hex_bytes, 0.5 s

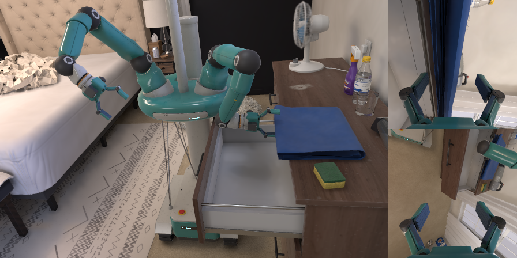R -329 420 979, 66 75 -10, 75 -66 6, 96. L 284 605 1070, 98 10 -18, 9 -100 -2, 96. Camera 1480, -6 48 87, 99 12 0

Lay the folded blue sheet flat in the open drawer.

7B4A44D2065587DB540008037FE82D7DA7EC8029A2
